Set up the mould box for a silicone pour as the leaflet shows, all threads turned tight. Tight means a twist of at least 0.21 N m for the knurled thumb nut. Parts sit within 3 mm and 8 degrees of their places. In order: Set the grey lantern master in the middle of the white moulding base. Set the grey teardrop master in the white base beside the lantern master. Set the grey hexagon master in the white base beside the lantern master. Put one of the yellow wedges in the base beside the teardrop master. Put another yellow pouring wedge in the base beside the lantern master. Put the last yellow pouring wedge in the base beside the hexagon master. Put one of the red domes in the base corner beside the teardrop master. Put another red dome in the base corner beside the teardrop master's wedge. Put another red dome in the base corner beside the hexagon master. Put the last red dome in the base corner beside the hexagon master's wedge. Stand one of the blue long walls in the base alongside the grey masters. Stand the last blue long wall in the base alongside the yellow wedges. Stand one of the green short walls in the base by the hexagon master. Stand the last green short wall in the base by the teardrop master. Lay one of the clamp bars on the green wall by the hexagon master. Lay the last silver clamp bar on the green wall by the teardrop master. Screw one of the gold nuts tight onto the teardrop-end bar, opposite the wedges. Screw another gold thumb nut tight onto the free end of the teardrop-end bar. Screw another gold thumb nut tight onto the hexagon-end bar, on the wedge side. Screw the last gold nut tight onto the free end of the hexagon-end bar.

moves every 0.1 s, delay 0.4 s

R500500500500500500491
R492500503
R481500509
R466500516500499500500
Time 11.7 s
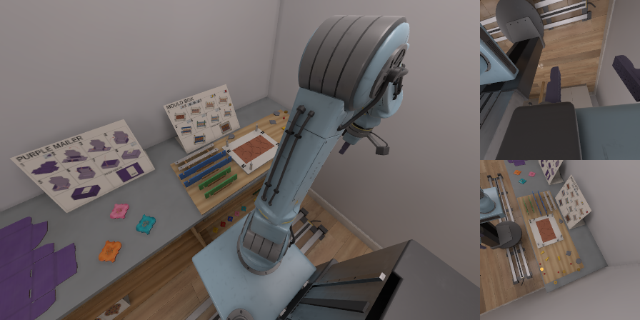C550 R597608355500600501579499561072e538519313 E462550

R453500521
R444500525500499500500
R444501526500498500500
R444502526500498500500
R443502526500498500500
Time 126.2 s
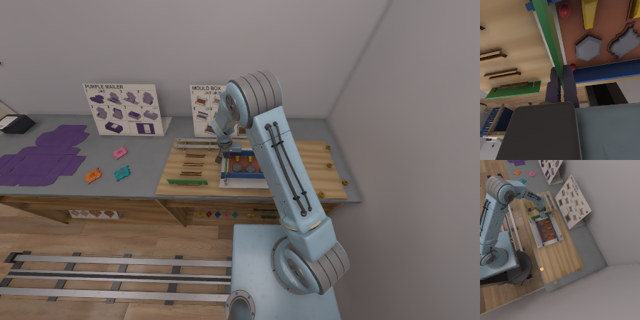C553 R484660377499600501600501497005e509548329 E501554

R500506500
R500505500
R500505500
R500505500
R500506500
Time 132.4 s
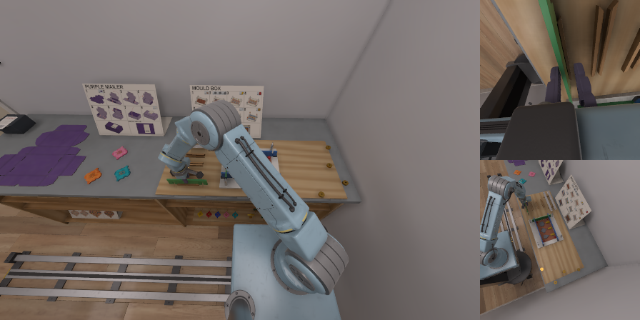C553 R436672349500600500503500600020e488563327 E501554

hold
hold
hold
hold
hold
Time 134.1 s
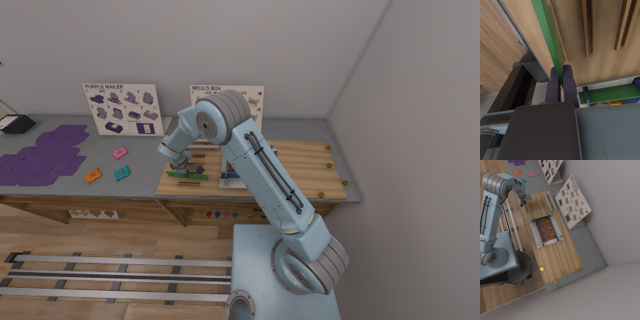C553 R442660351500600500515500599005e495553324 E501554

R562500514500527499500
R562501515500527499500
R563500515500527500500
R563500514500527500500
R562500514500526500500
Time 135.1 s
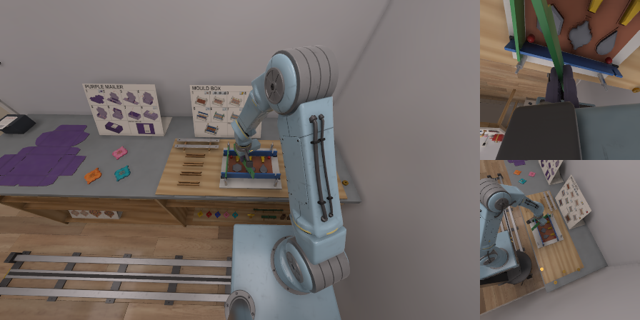C553 R508651367499600501591500542005e529534323 E501554

R536514508500511500500
R519515505500507500500
R507512502
R502507500
hold
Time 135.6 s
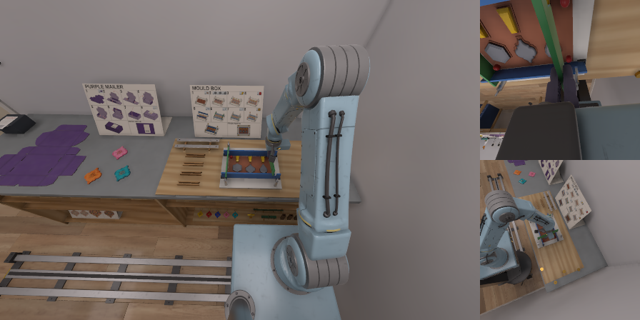C553 R541654374500600500600500503005e544536328 E501554

R499501500
hold
hold
hold
R500501500
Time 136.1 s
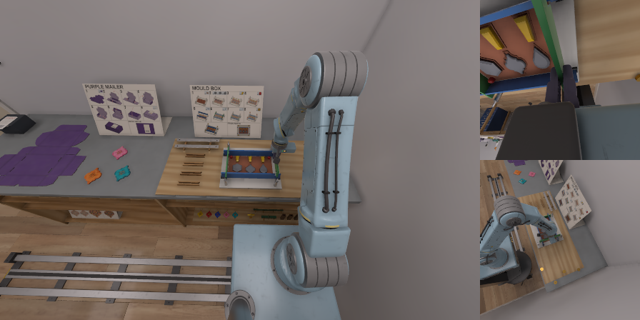C553 R546659376500600500600500497005e547539332 E501554

R500503500
R500505500
R500505500
R500505500
R500505500
R500506500
R500506500
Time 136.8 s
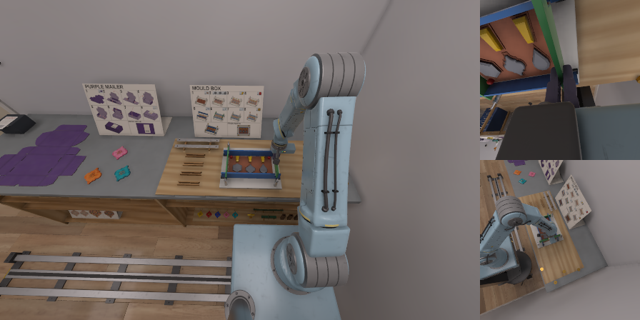C553 R546661376500600500600500497005e547540333 E501554

R500505500
R500505500
R500505500
R500506500
R500506500
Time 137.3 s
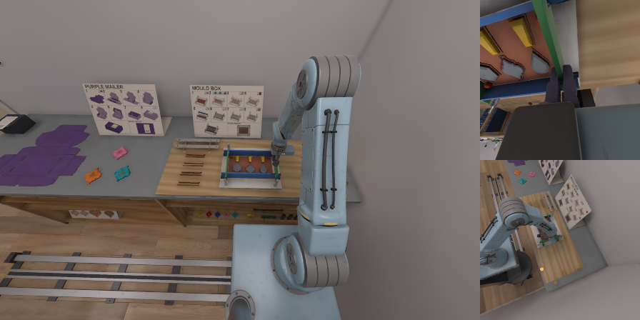C553 R546664376500600500600500497005e547542335 E501554

R500505500
R500505500
R500505500
R500506500
R500505500
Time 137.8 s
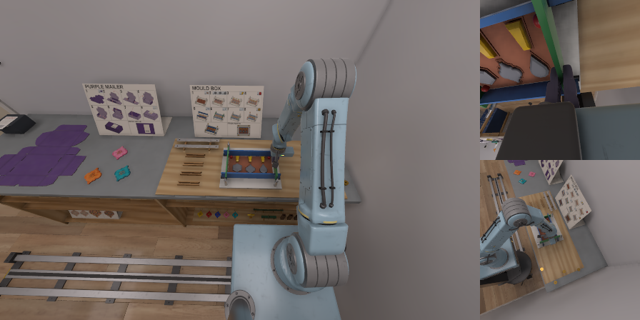C553 R546667376500600500600500497005e547544337 E501554

R500505500
R500506500
R500506500
R500505500
R500504500
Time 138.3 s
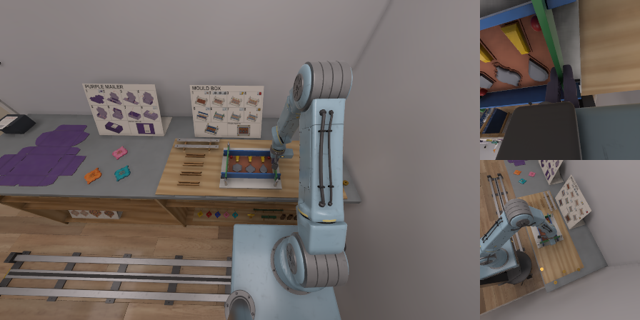C553 R546670376500600500600500497005e547546339 E501554

hold
hold
R500500500
hold
hold
hold
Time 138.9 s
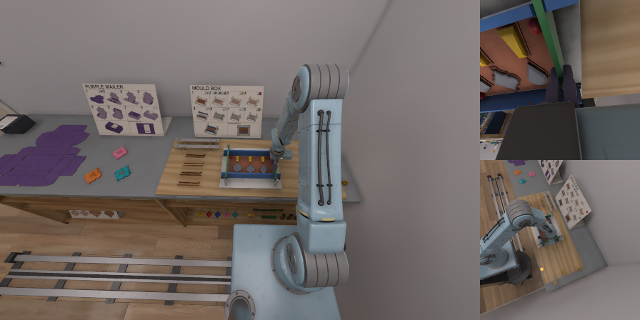C553 R546673376500600500600500497005e547548341 E501554

R500500500500500500510
R500500500500500500507
hold
hold
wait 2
R499489500
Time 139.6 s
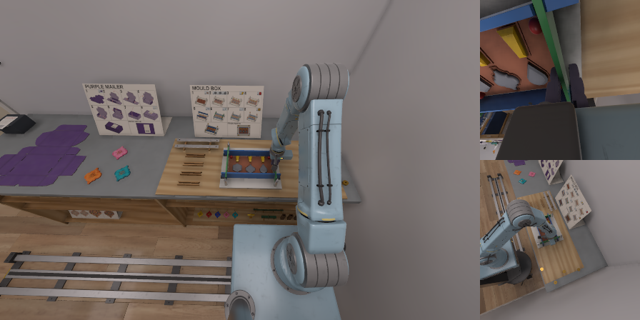C553 R546673376500600500600500497013e547548341 E501554

R498478502500498500500
R497472511500490500500
R495473524500480500523
R493480539500467500500
R491487551500458500500
R490495556500453500500
R490499554500453500500
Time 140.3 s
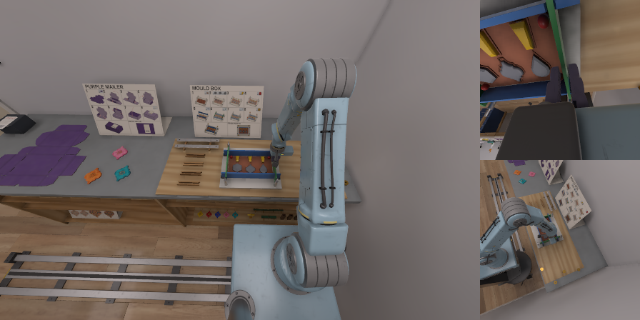C553 R545666377500600500600500500013e547543337 E501554

R490504554501453500500
R491510552501455500500
R492520546500459500500
R493529535500466501500
R495530521501477501500
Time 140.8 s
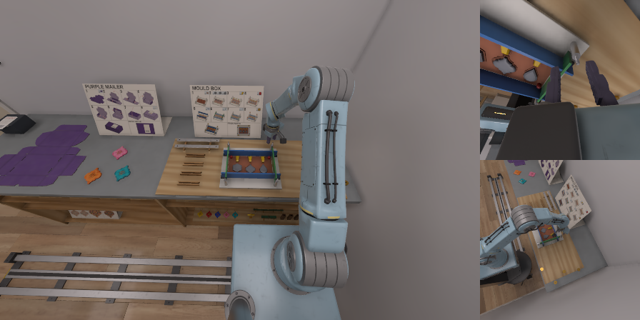C553 R540658401500600500575500566036e552553345 E501554

R498523508501488500500
R499512502501494500500
hold
R500501500
hold
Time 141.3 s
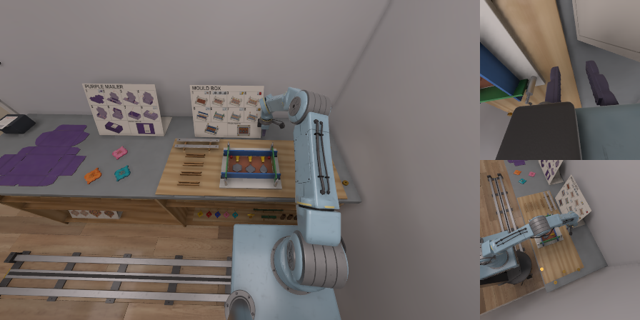C553 R536669425500600500507500600036e555575357 E501554

hold
hold
B500502500
B500510500
B500521500
B500532500
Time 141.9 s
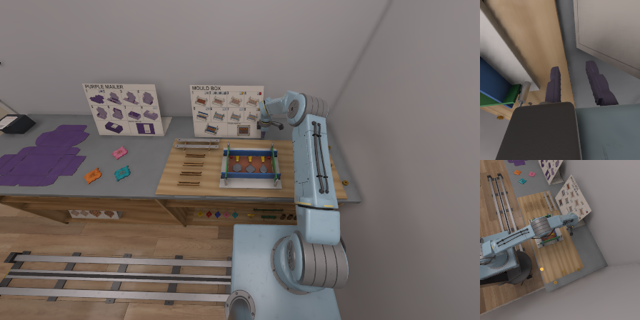C553 R536672426500600501502499600036e555578359 E501554

B500542500
B500551500
B500557500
B500561500
B500563500
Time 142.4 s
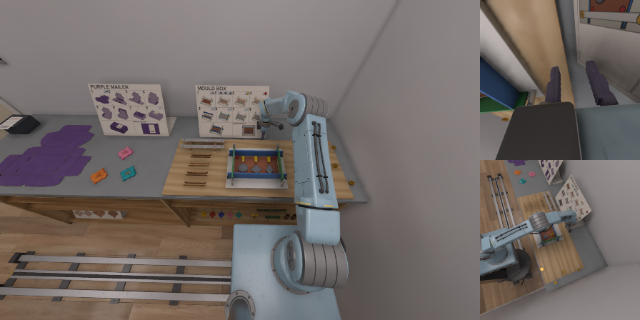C553 R536672426500600501502499600036e557578359 E501554

B500561500
B500559500
B500555500
B500549500
B500540500
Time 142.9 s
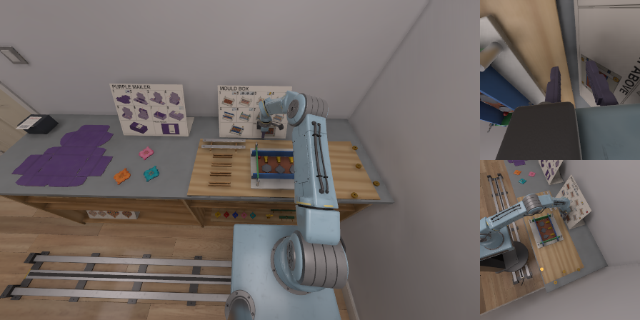C553 R536672426500600501502499600036e558578359 E501554

B500531500
B500520500
hold
hold
hold
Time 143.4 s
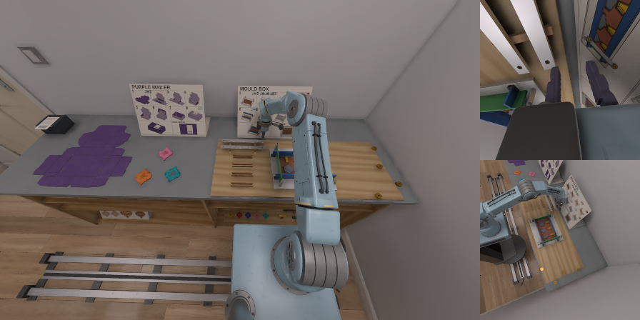C553 R536672426500600501502499600036e555578359 E501554

hold
hold
hold
E498500
E483498
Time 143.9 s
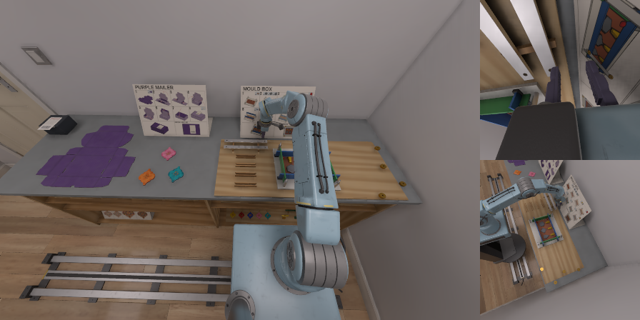C553 R536672426500600501502499600036e555578359 E501554

E455494
E423490
E399487
E394487
E409489
E440493
hold
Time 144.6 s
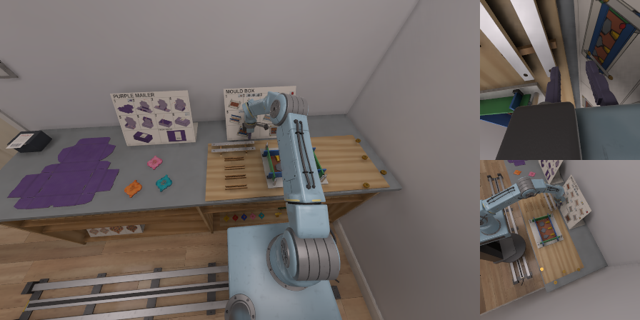C552 R506672428500600501487499599036e535578365 E492552

hold
hold
hold
hold
hold
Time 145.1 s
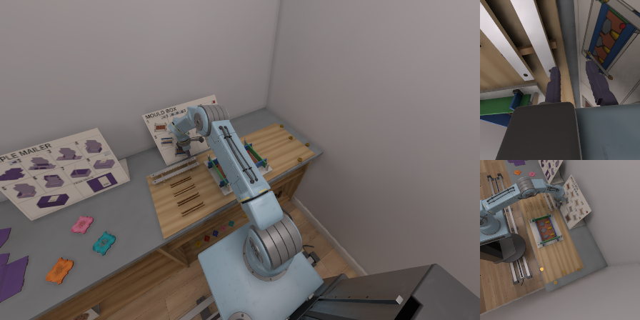C549 R426673412500600500447499585036e478579366 E468549

R495500494
R488500486
R480501476
R476502470
R473503466
R475504469
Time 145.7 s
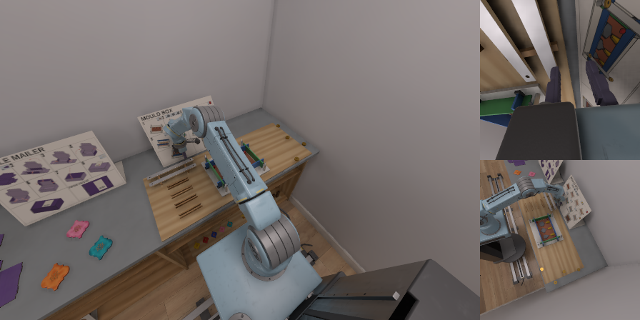C549 R420673408500600500445499584036e475579365 E467549

R481505476
R488506485
R494508493
R497510497
R499509500
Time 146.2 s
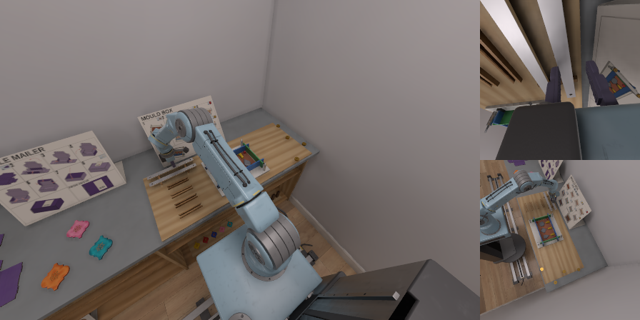C549 R407675392500600501445499584036e466577358 E467549

R499508502
hold
R500502500
hold
R500500500500500500479
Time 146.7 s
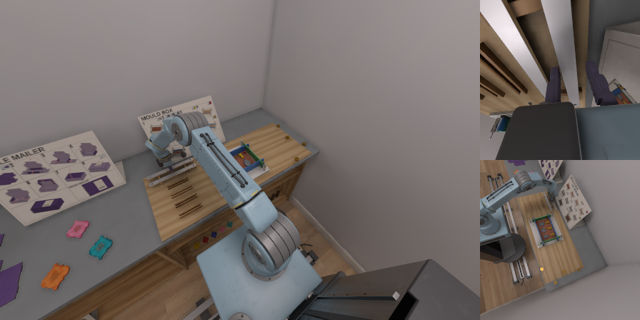C549 R405679390500600500445499584036e463580357 E467549

hold
hold
hold
hold
hold
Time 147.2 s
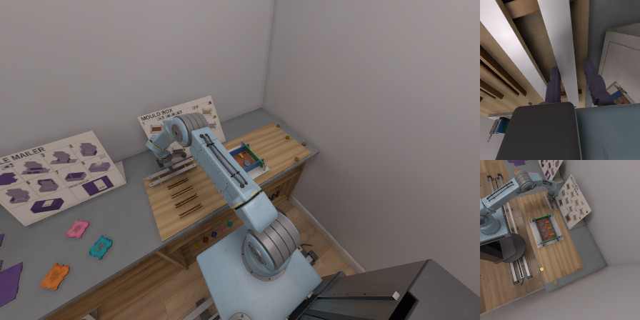C549 R405680390500600500445499584028e462581357 E467549

R500500500500500500490
hold
hold
hold
hold
R500497500
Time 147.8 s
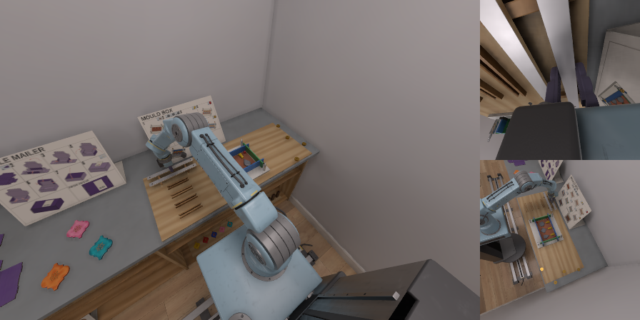C549 R405680390500600500445500584021e462581357 E467549

R500492500500501500500
R501482500500506500500
R504471500500512500500
R514458498500521500500
R526452496500530500500
R541457493500536500500
R552469491500540500500
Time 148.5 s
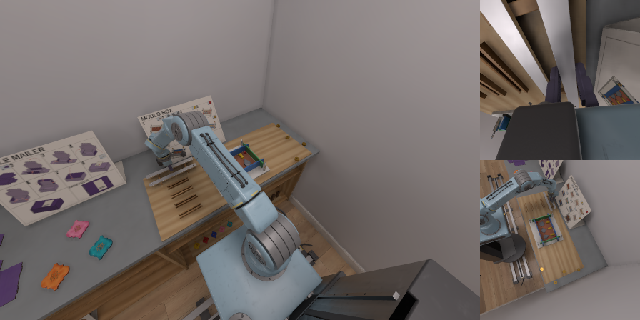C549 R405676390500600500448500586021e463578356 E467549

R559484490499542499500
R562493489499543499500
R564499489500542500500
R563502489500539500500
R560507490499534499500
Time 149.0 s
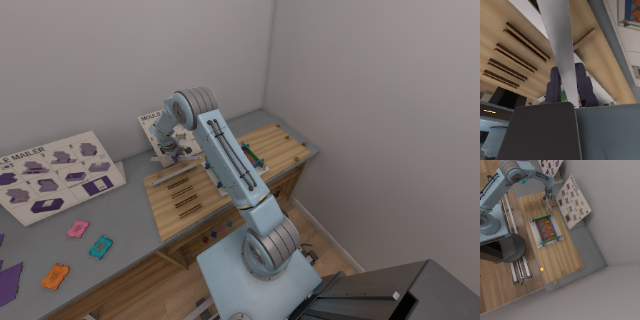C549 R419656388499600501496499600021e474554348 E467549

R553510491499528499500
R534514494500518500500
R518516497500511500500
R507512499
R502506499
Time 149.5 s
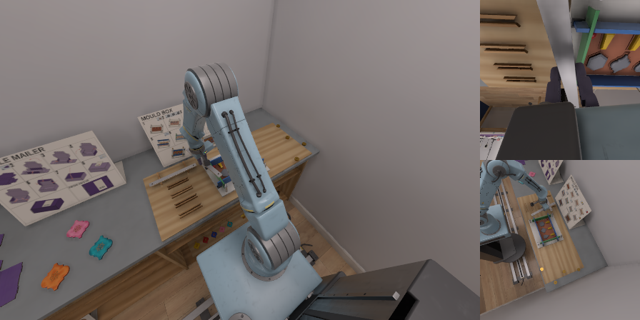C549 R453654382499600501568500574021e487540341 E467549

R500503500
hold
hold
hold
R500501500
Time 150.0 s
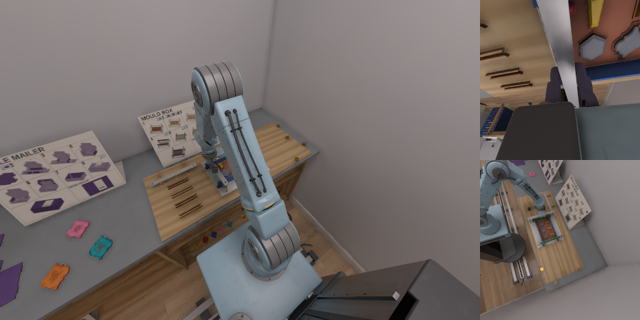C549 R466661380500600500584500555021e489541343 E467549

R500503500
R500504500
R500505500
R500505500
R500505500
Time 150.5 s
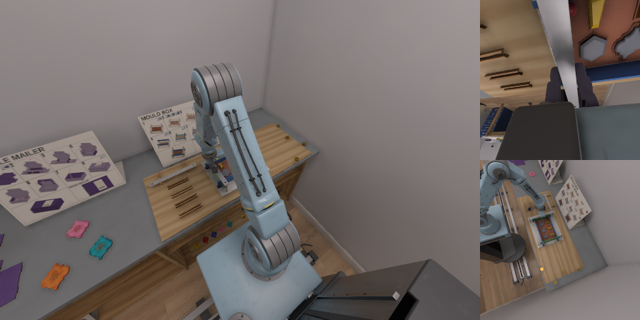C549 R466662380500600500584500555021e489541344 E467549

R500505500
R500506500
R500506500
R500505500
R500505500
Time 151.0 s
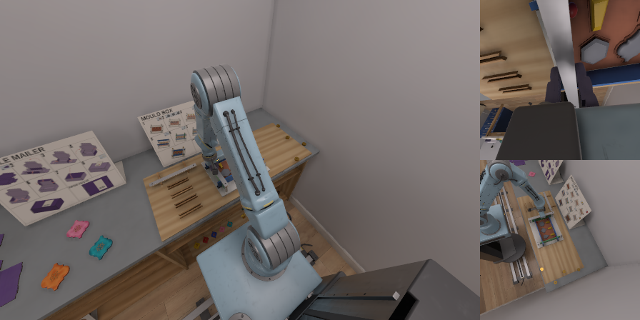C549 R466665380500600500584500555021e488543345 E467549

R500505500
R500504500
R500502500
hold
hold
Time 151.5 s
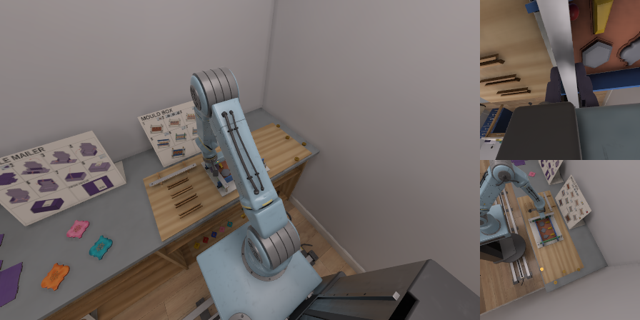C549 R466668380500600500584500555021e487545347 E467549

R500500500
hold
hold
hold
R500500500500500500510
R500500500500500500508
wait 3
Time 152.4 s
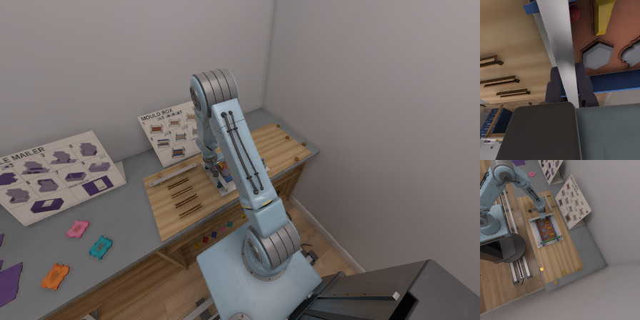C549 R466669380500600500584500555021e487546348 E467549

hold
R500495500
R497489500500499500500
R490484504500491499500
R481483510500480500506
R470488517500468500500
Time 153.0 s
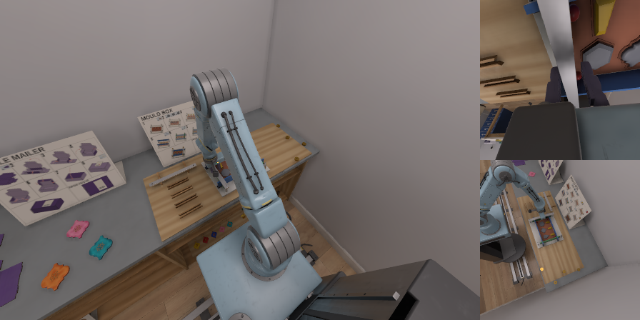C549 R466669380500600500584500555029e487546348 E467549

R463493521500459500500
R460497522500454500500
R463499521500454500500
R463503521500455500500
R462507521500454500500
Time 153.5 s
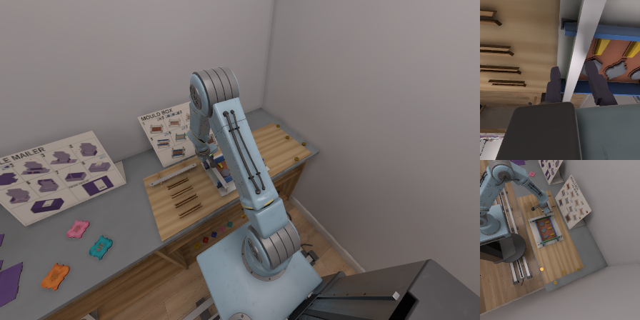C549 R455661385500600500558500582035e487544347 E467549

R467516518500458501500
R474522514500465501500
R484523509500476501500
R493520504500487500500
R499512501501495500500
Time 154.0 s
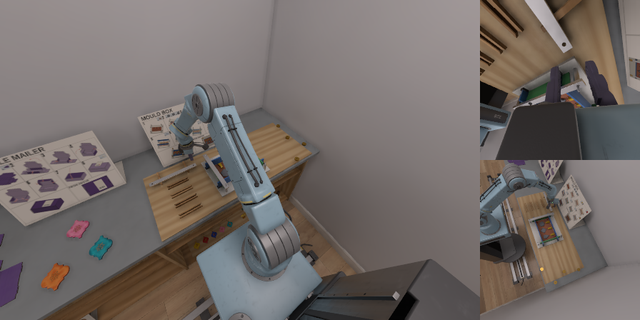C549 R435663397501600500474500597035e484557357 E467549

R500508499
R500503499
R500502500
hold
R500500500
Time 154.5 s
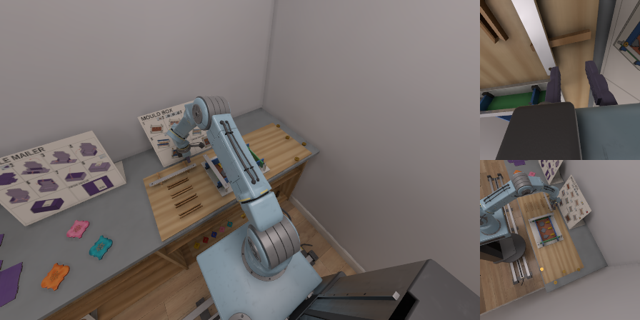C549 R429673400500600500445500584035e480569363 E467549

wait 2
R495500494
R489500486
R480501476
R476502470
R474503468
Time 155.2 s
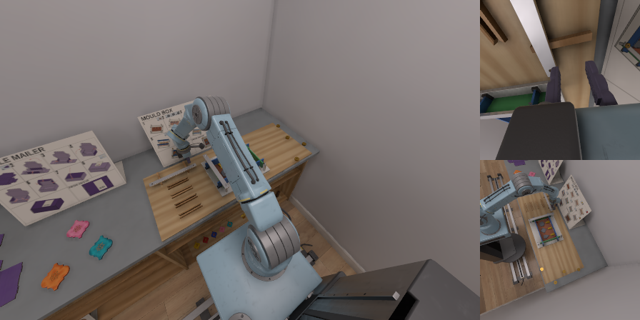C549 R429673400500600501445500584035e480569363 E467549

R475504469
R480505476
R488506485
R494508493499500501500
R498510497
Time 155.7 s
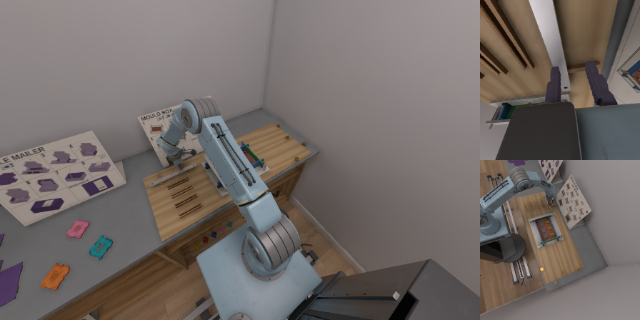C549 R418674387500600501445499584035e472568357 E467549

R499509500
R499508501
hold
R500502501
hold
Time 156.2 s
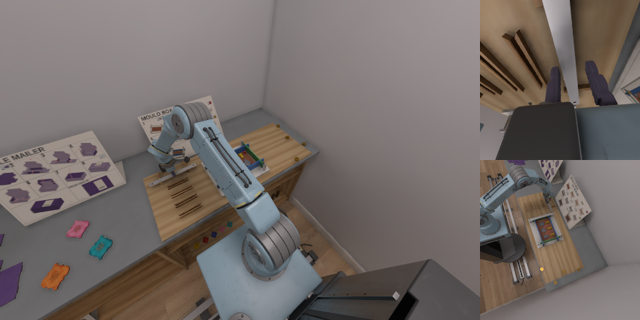C549 R412678379499600500445500584035e466570355 E467549

R500500500500500500480
hold
hold
hold
hold
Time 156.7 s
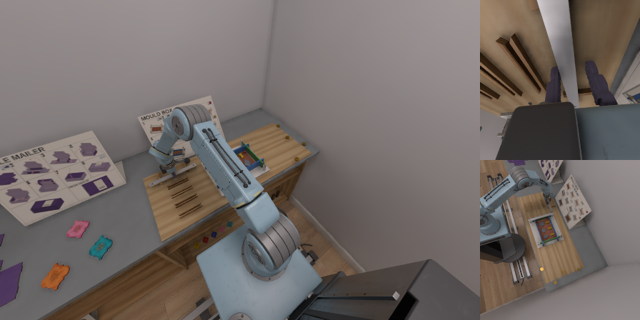C549 R412680380499600500445500584035e466572355 E467549

hold
hold
R500500500500500500490
hold
hold
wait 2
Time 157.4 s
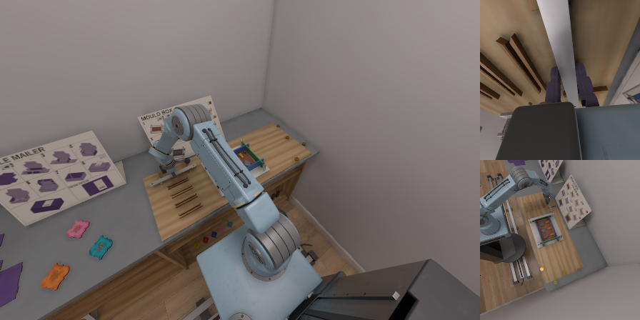C549 R412680380499600500445500584021e466572355 E467549

R500497500
R500492500
R501481501500504500500
R505469502500508500500
R517456505500513500500
R530450509500517499500
R543458514500521500500
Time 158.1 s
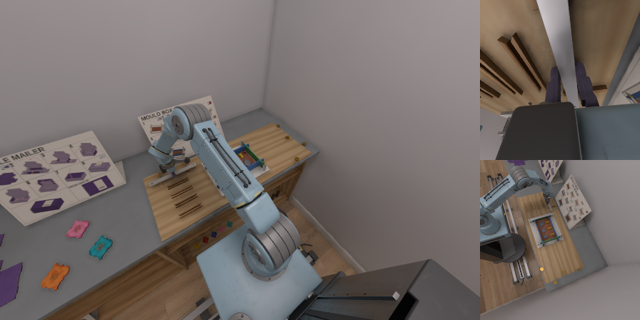C549 R412679380499600500445500584021e466571355 E467549

R555471518500524500500
R563485520500526500500
R563494520499526500500
R563498520499527499500
R563500520500527499500
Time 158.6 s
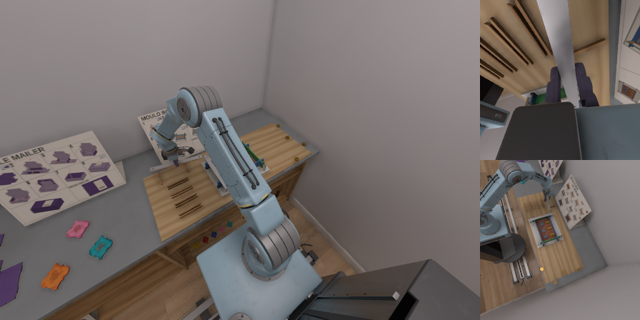C549 R424657384499600500470499595021e478554350 E467549

R565500520500528500500
R566500520500528500500
R563499520500527500500
R564500520500526500500
R564501520500524499500
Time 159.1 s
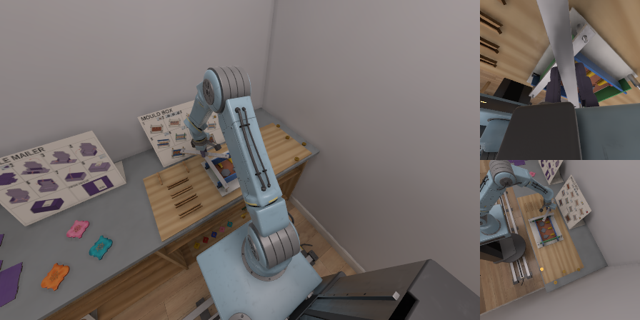C549 R458653395500600500520500598021e496544351 E467549

R561502519500523499500
R558506518500520500500
R554510517500516500500
R537514512500511500500
R519515506501507500500
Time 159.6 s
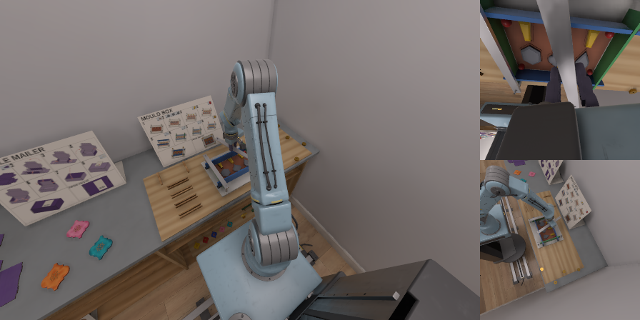C549 R494653406499600500566500575021e512542353 E467549

R507512502
R502507501
hold
R499501500
hold
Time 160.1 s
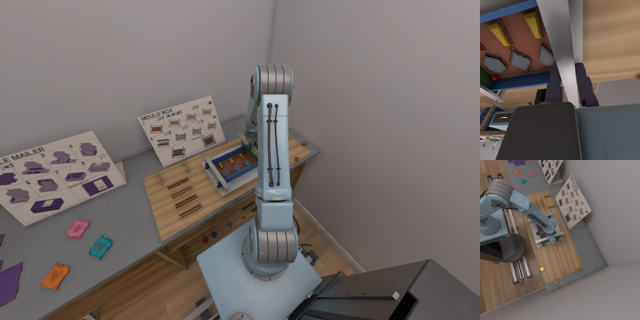C549 R517659413499600500583501556021e523547359 E467549

hold
hold
R500501500
R500502500
R500504500
R500505500
